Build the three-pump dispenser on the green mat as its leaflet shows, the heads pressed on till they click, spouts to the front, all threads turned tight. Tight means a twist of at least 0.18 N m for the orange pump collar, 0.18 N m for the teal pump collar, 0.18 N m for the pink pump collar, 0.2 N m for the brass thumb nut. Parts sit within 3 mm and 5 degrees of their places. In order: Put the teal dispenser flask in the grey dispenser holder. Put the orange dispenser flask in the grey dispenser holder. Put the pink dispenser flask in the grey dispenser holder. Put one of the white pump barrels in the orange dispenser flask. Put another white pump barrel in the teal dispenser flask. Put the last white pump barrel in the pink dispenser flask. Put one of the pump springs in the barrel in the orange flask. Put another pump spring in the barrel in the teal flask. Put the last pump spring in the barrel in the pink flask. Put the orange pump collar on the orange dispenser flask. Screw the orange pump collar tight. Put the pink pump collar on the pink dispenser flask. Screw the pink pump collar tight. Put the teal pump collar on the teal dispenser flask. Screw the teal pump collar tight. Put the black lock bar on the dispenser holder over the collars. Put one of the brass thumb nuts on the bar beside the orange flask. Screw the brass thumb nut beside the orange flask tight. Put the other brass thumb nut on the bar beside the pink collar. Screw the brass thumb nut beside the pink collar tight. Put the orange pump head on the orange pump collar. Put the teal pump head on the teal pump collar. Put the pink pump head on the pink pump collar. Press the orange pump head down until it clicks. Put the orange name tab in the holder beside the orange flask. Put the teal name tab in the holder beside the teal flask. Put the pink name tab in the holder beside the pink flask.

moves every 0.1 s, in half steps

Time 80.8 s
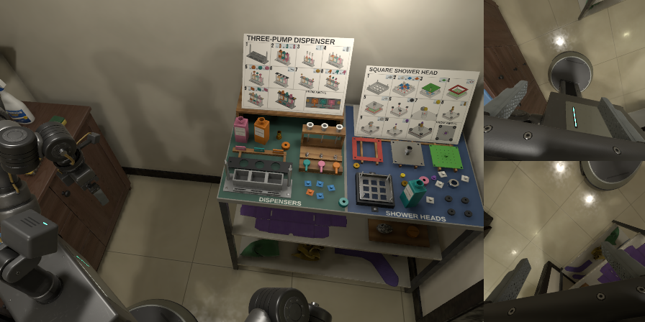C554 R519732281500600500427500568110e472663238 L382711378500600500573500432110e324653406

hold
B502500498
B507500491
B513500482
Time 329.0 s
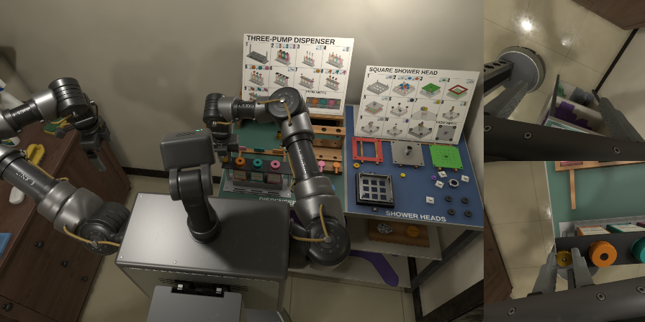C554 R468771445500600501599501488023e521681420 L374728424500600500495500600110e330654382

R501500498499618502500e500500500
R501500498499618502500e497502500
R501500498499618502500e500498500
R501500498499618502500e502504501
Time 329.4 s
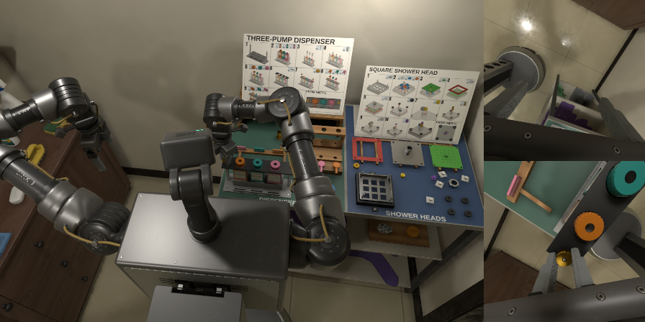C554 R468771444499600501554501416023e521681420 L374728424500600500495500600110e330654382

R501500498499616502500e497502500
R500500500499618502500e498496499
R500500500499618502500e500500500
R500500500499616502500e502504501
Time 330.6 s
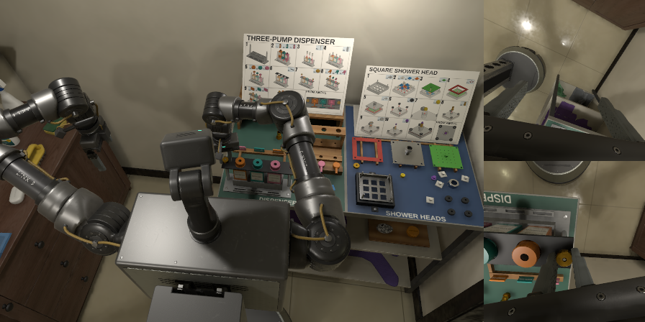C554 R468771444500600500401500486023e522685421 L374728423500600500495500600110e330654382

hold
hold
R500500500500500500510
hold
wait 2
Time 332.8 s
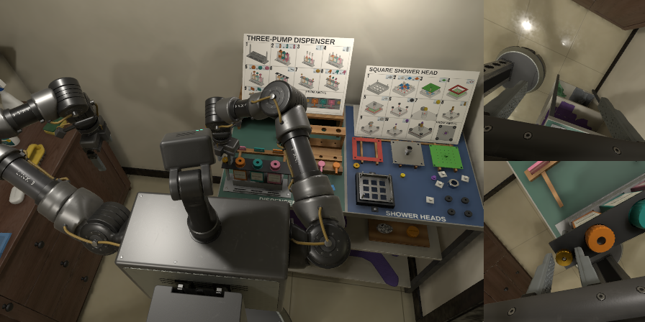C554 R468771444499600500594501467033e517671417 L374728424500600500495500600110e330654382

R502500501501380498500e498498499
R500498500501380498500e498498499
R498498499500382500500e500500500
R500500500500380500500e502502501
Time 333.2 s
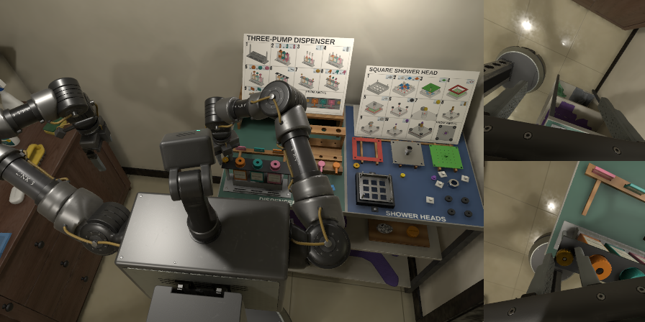C554 R468771444500600500585500553033e517671417 L374728423500600500495500600110e330654382

R502500501500380500500e500500500
R500500500502380501500e500500500
R501500498502378501500e503498500
R501500498501380498500e498498499
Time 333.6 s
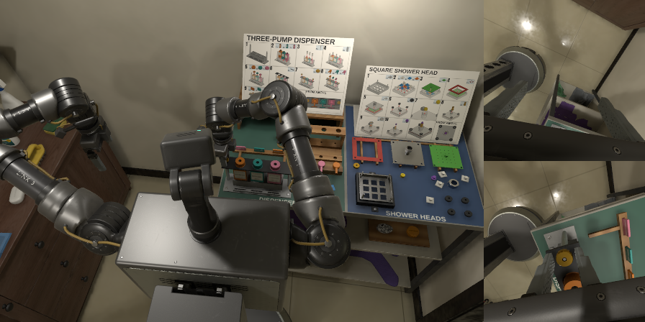C554 R468771444499600500523500597033e517671417 L374728424500600500495500600110e330654382

R500500500501380498500e498498499
R500500500500380500500e502504501
R502498501500388500500e502502501
R500500500500410500500e502502501
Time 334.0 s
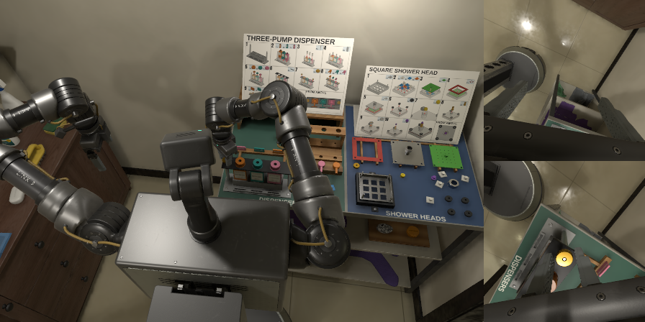C554 R468771445499600500434499575033e517671417 L374728424500600500495500600110e330654382

R500500500500438500487
R501500498500470500500
hold
hold
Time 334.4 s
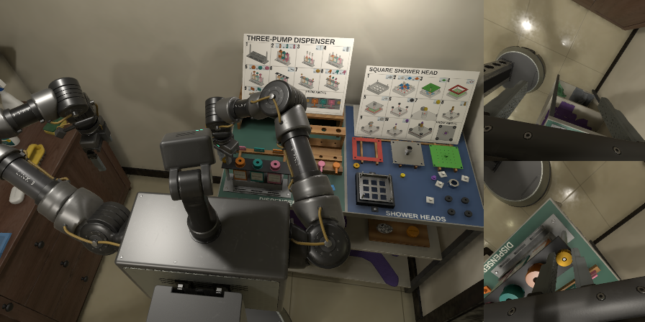C554 R468771444499600500420499560023e517670417 L374728424500600500495500600110e330654382

R501500498500514500500
R501500498500548500500
R501500498500584500500
R500500500500606500500
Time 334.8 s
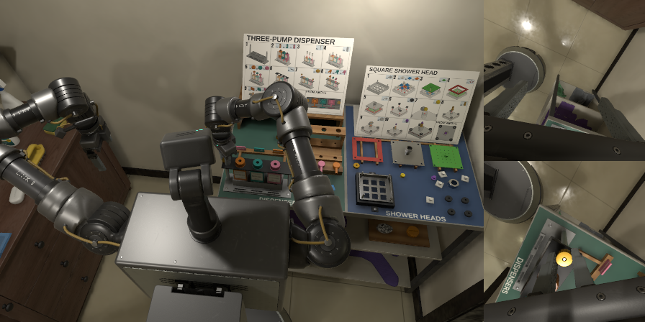C554 R468771444500600500453499588023e518673418 L374728424500600500495500600110e330654382

R500500500499616502500
R500500500499620502500
R500500500499620502500
R500500500500620500500e506522505
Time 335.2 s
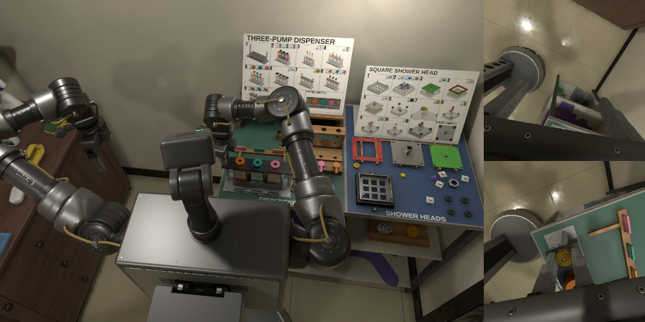C554 R468771444499600500538500592023e521680420 L374728424500600500495500600110e330654382

R500500500500620500500e503512502
R500500500499620502500e502504501
R500500500499622502500e500500500
R500500500499622502500e500500500
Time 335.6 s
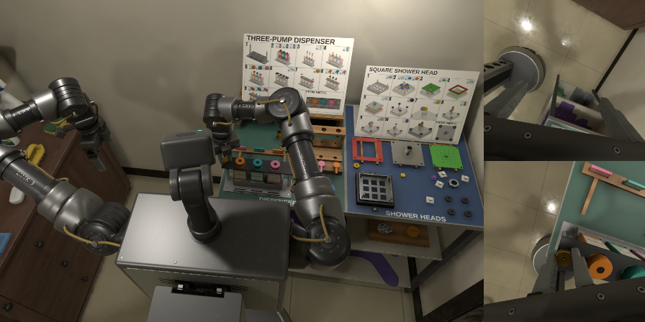C554 R468771444499600500596500527023e521681420 L374728423500600500495500600110e330654382

R500500500500620500500e500500500
R500500500500620500500e500502500
R500500500499620502500e500500500
R500500500499620502500e500500500
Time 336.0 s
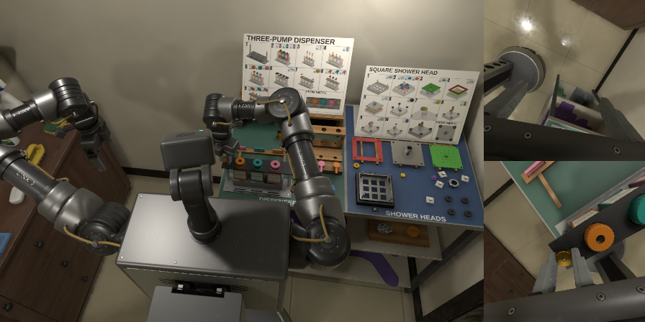C554 R468771444499600500582501442023e521681420 L374728423500600500495500600110e330654382

R500500500499620502500e502504501
R500500500500620500500e500500500
R501500498499620502500e500498500
R501500498499620502500e500498500
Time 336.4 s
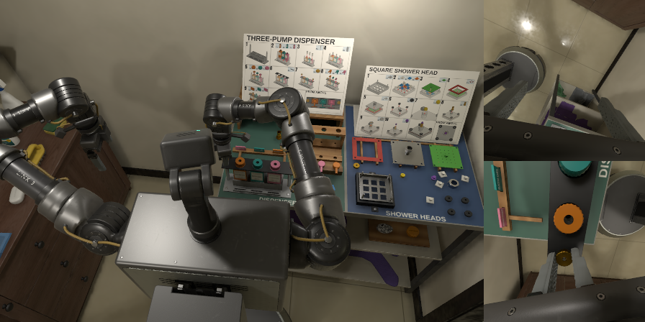C554 R468771444499600501506501400023e521681420 L374728424500600500495500600110e330654382

R501500498499620502500e500498500
R501500498499620502500e502504501
R501500498497620500500e500502500
R501500498497622500500
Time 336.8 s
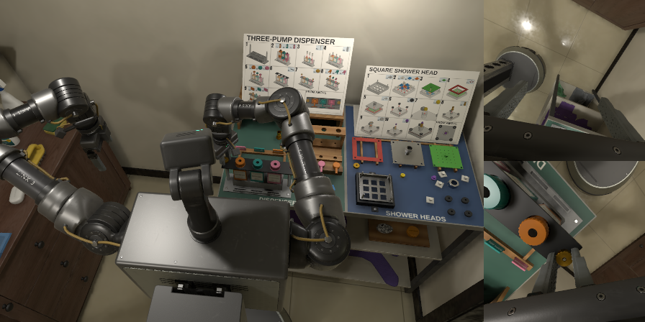C554 R468771444500600500426500433023e521681420 L374728424500600500495500600110e330654382

R501500498499614502500e499508502
R501500498499592502500
R501500498500564500500e502506501
R501500498500532500500
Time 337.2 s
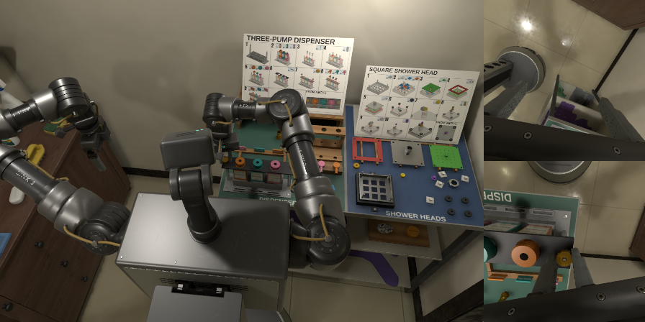C554 R468771444500600501401500484023e521683421 L374728424500600500495500600110e330654382

hold
hold
R501500498500500500510
hold
hold
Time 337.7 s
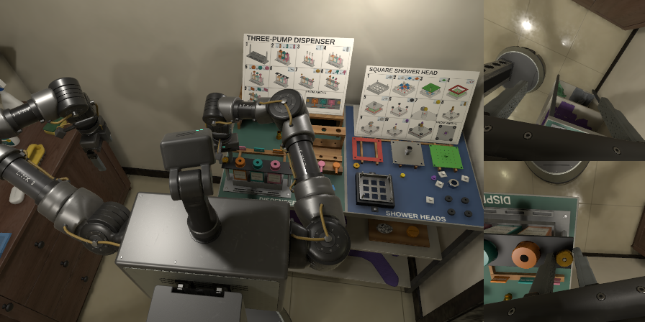C554 R468771444500600501401500488033e521683421 L374728424500600500495500600110e330654382

hold
R500500500500498500500
R500500500500466500500
R500500500500426500500
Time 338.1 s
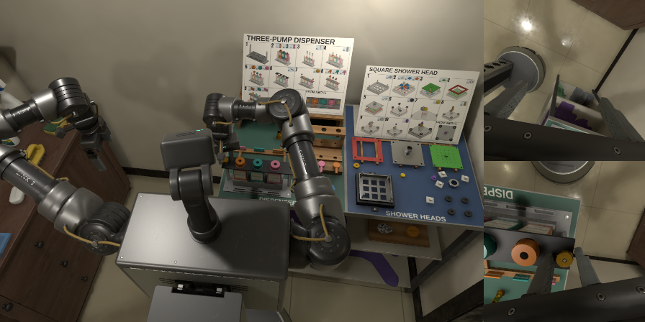C554 R468771444500600500404500471033e521683421 L374728424500600500495500600110e330654382

R500498500500398500500e492470494
R500498500500386500500
R500498500500382500500
R500500500500378500500e487468490
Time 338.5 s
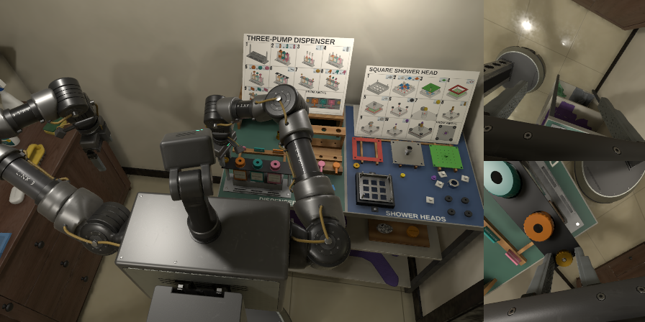C554 R468771444499600500458500409033e519677419 L374728423500600500495500600110e330654382

R500500500502380501500
R501500498503380500500
R501500498501380498500e490482493
R500498500500380500500e497494498
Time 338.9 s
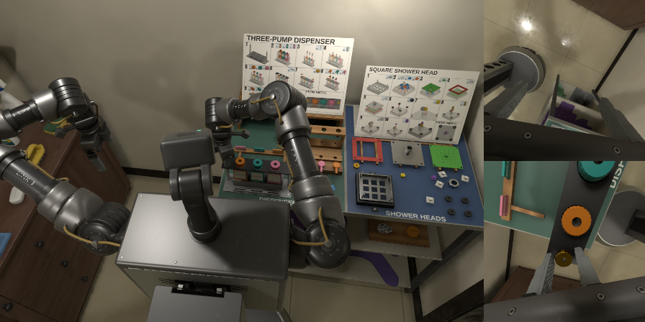C554 R468771444500600500546500411033e517671418 L374728423500600500495500600110e330654382

R500500500500380500500e502502501
R502500501501380498500e500500500
R500500500502380501500e500500500
R500500500500382500500e503500500
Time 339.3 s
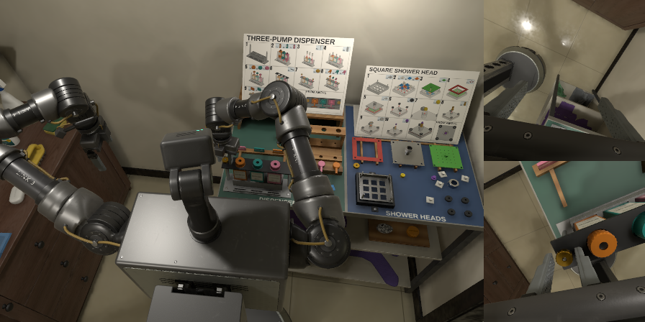C554 R468771444499600500598501479033e517671418 L374728424500600500495500600110e330654382

R500500500501380498500e500502500
R500500500501378498500e498498499
R500500500500378500500e503498500
R500498500500380500500e504500501
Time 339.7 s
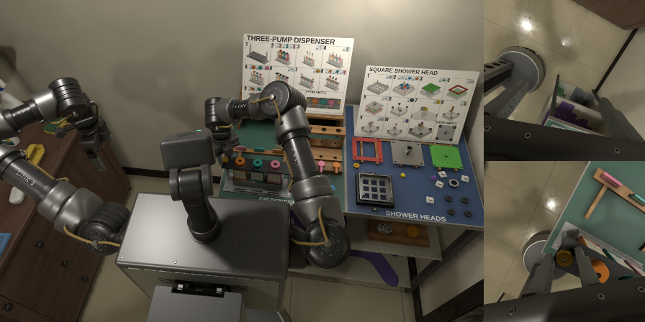C554 R468771444500600500577500564033e517671417 L374728424500600500495500600110e330654382

R500500500500380500500e503498500
R500500500500382500500e501496498
R501500498500392500500e500500500
R501500498500410500487
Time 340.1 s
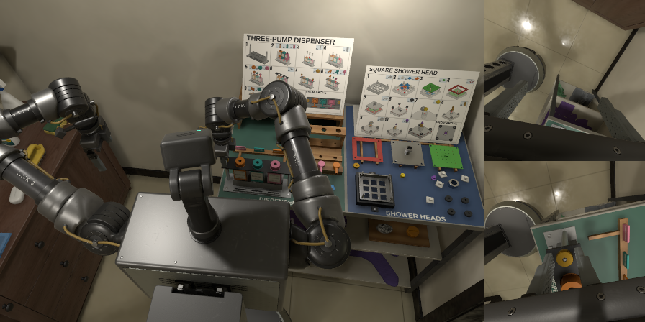C554 R468771444499600500505500600033e517671417 L374728423500600500495500600110e330654382

R502500501500442500500e500500500
hold
hold
R500498500502504501500
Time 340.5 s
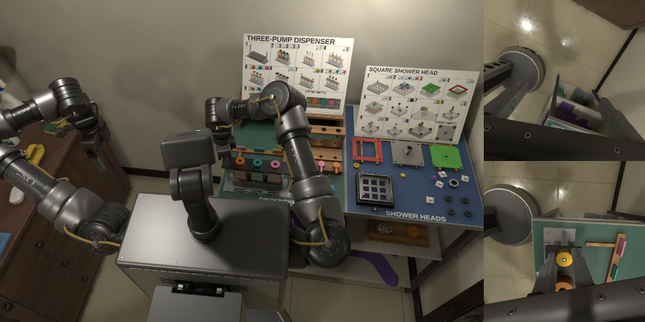C554 R468771444500600500488500599023e516671417 L374728424500600500495500600110e330654382

R500498500502534501500
R500500500500572500500
R500500500500598500500
R500500500499612502500
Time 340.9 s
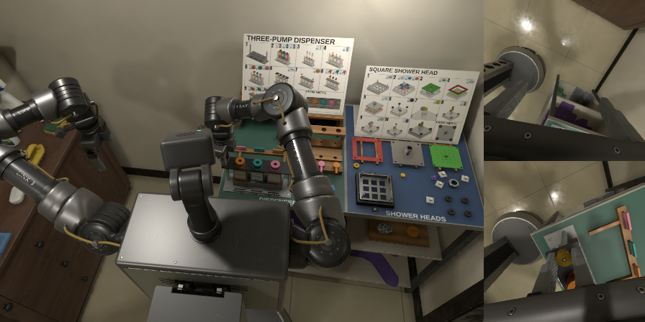C554 R468771444500600501543500590023e518674419 L374728423500600500495500600110e330654382

R500500500499620502500
R500500500499620502500
R500500500499620502500
R500500500499620502500e503510502
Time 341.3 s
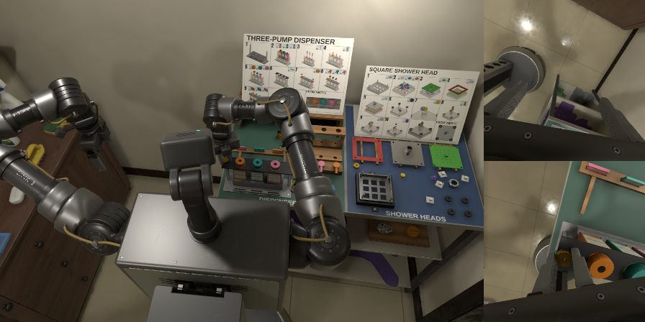C554 R468771444499600500597501523023e521681420 L374728424500600500495500600110e330654382

R500500500499620502500e500500500
R500500500500622500500e500500500
R500500500500622500500e500500500
R500500500499620502500e500500500
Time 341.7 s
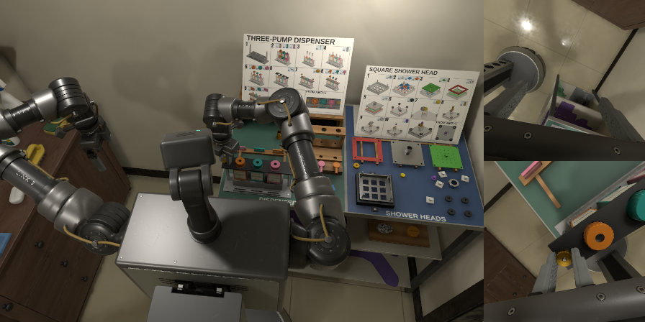C554 R468771444500600501579501438023e521681420 L374728423500600500495500600110e330654382

R500500500499620502500e500500500
R500500500499620502500e500500500
R501500498500620500500e500500500
R501500498499618502500e500498500
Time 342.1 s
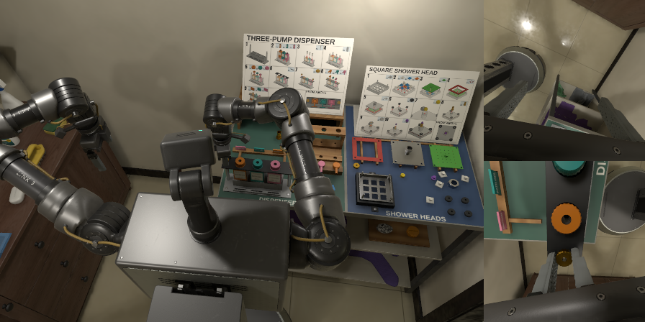C554 R468771444499600501501501400023e521681420 L374728424500600500495500600110e330654382

R501500498499618502500e502504501
R501500498497622500500e500502500
R501500498497620500500e498496499
R501500498499620502500
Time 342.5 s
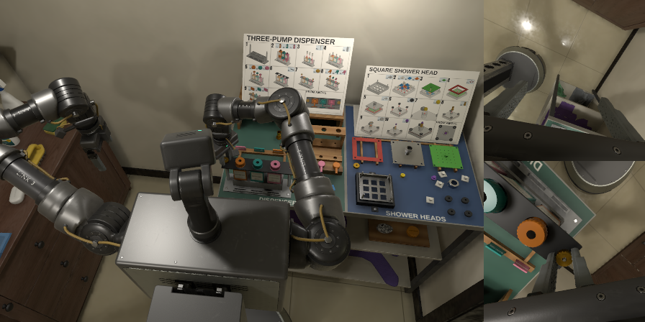C554 R468772444499600501423500436023e521681420 L374728424500600500495500600110e330654382

R501500498500608500500e505516504
R501500498499588502500
R501500498499554502500
R501500498500522500500
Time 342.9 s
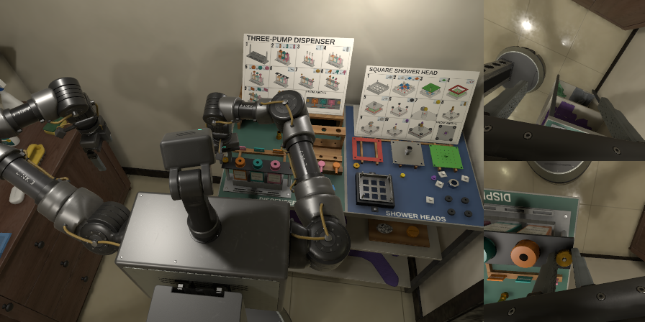C554 R468772445499600501401499485023e522685421 L374728424500600500495500600110e330654382

hold
hold
R501500498500500500510
hold
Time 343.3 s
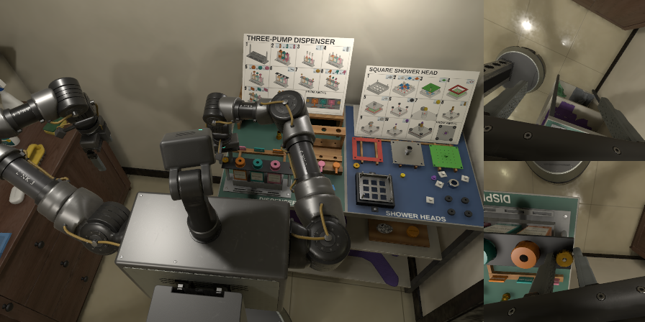C554 R468772444499600501401499486028e522685421 L374728424500600500495500600110e330654382

hold
hold
R500498500500496500500
R500498500500466500500
R500500500500428500500
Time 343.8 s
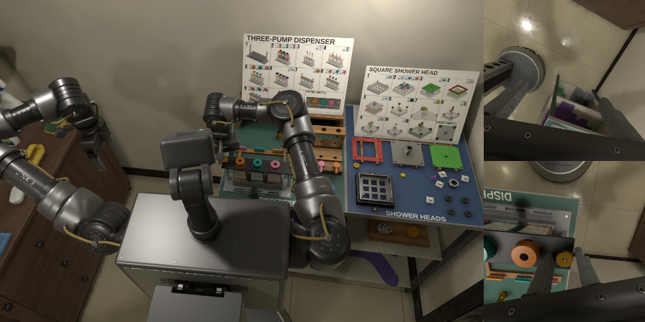C554 R468771444499600501403499476033e522684421 L374728424500600500495500600110e330654382

R500500500500400500500e489472494
R500500500501386498500
R500498500501380498500
R500500500500380500500e489468492
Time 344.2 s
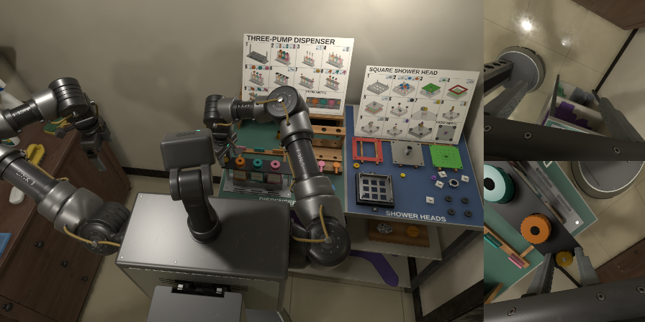C554 R468772444500600501441500419033e520678420 L374728423500600500495500600110e330654382

R500500500500380500500
R501498498500380500500
R501498498500380500500
R500500500502380501500e494486495
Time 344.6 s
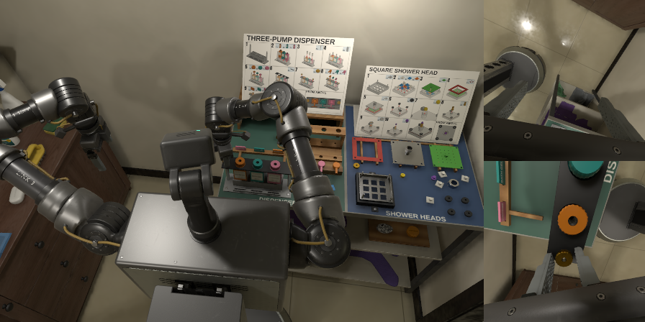C554 R468772444499600500537500407033e517672418 L374728424500600500495500600110e330654382

R500500500503380500500e498496499
R500500500501380498500e500502500
R500500500500380500500e500500500
R500500500500380500500e500500500
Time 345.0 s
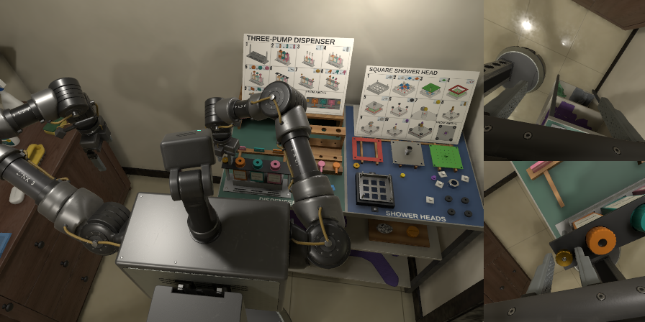C554 R468772444500600500592500460033e517672418 L374728424500600500495500600110e330654382

R502500501502380501500e500498500
R500500500500380500500e502504501
R501498498501380498500e500500500
R501500498503378500500e500498500
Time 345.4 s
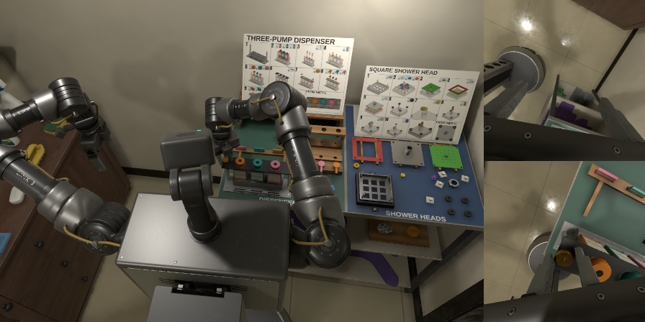C554 R468771444500600500583500556033e517672418 L374728424500600500495500600110e330654382

R500500500502380501500e500498500
R502500501500380500500e500500500
R502500501500392500500e498498499
R500500500500410500484e498498499
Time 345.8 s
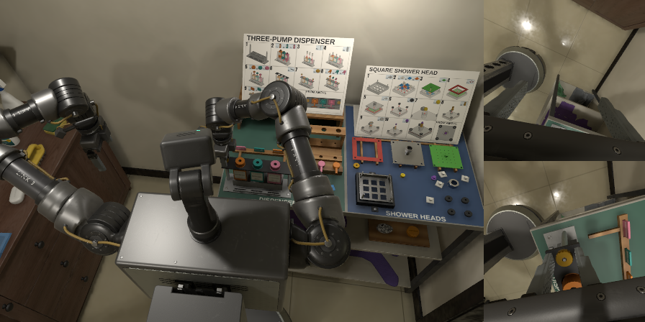C554 R468772444499600500511500599033e517671417 L374728423500600500495500600110e330654382

R500500500500444500500
R500498500500476500500
hold
R501498498500504500500
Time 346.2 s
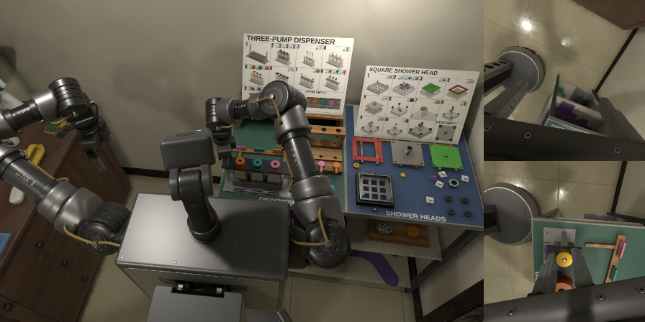C554 R468772444499600500485500599023e516671417 L374728423500600500495500600110e330654382

R500498500500534500494
R500498500500572500500
R500498500500600500500
R500498500500614500500
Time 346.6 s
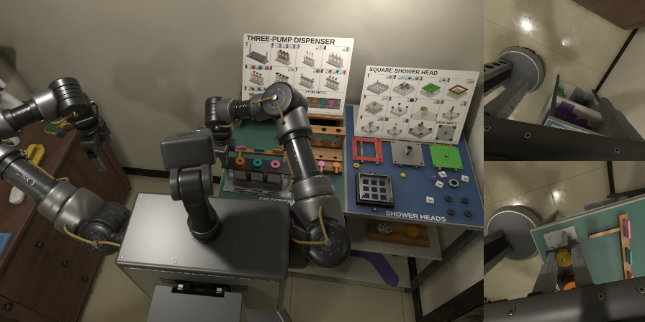C554 R468772444499600500531500595022e518674418 L374728424500600500495500600110e330654382

R500498500500620500500
R500498500499620502500
R500498500499620502500
R500500500499620502500e505516504
